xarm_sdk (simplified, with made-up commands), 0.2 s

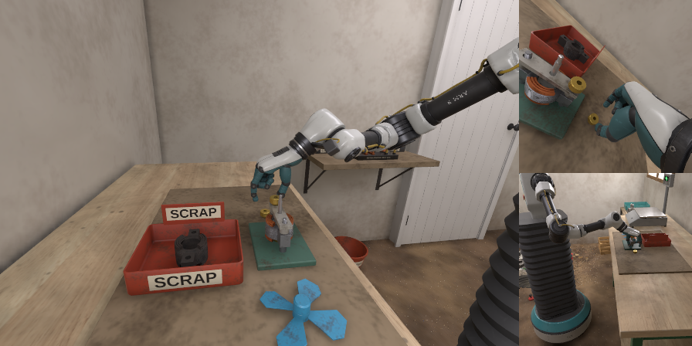R 457 -511 65, 14 -11 -98, 90 -39 17, 23, tips 14 20 124, 15 73 125, 7 43 74, -10 40 66, -21 39 60. Base. Camera 759 -69 307, -51 -80 -31, -85 53 2
arm.set_servo_cartesian([456.8, -510.6, 64.8, 170.0, 2.5, 66.3])
arm.set_gripper_position(203)
arm.move_thumb(14.3, 20.2, 123.9)
arm.move_index(15.1, 73.0, 125.1)
arm.move_middle(6.7, 43.1, 73.6)
arm.move_ring(-9.9, 40.2, 66.3)
arm.move_little(-21.5, 38.7, 59.9)
base.move(0.0, 0.0, 0.0)

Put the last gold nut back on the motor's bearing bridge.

arm.set_servo_cartesian([459.0, -510.7, 49.9, 179.1, 0.3, 66.5])
arm.move_thumb(14.5, 20.3, 123.9)
arm.move_index(15.1, 72.9, 125.1)
arm.move_middle(6.6, 43.2, 73.8)
arm.move_ring(-10.0, 40.0, 65.8)
arm.move_little(-21.2, 38.6, 59.9)
